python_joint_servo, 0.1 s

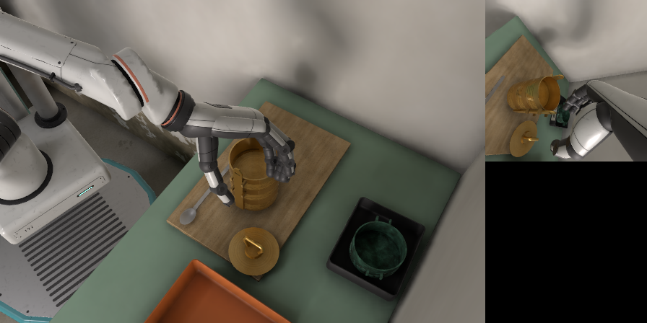R joints -30 -1 101 10 41 -88, 587 332 190, 55 -9 -83, 12 99 -2, 78, tips 22 15 177, 30 114 178, 6 116 178, -17 114 173, -39 117 155. Torso joints 309. Base. Camera 902 65 908, -42 33 -84, 65 76 -3
arm.servo_j([-0.515, -0.019, 1.762, 0.175, 0.719, -1.536])
arm.gripper.move(0.078)
arm.move_thumb(0.022, 0.015, 0.177)
arm.move_index(0.030, 0.114, 0.178)
arm.move_middle(0.006, 0.116, 0.178)
arm.move_ring(-0.017, 0.114, 0.173)
arm.move_little(-0.039, 0.117, 0.155)
torso.move(0.309)
base.move(0.000, 0.000, 0.000)

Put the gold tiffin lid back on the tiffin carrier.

arm.servo_j([-0.413, 0.036, 1.731, 0.385, 0.853, -1.930])
arm.gripper.move(0.069)
arm.move_thumb(0.022, 0.019, 0.177)
arm.move_index(0.030, 0.109, 0.178)
arm.move_middle(0.006, 0.111, 0.178)
arm.move_ring(-0.017, 0.109, 0.173)
arm.move_little(-0.039, 0.114, 0.155)
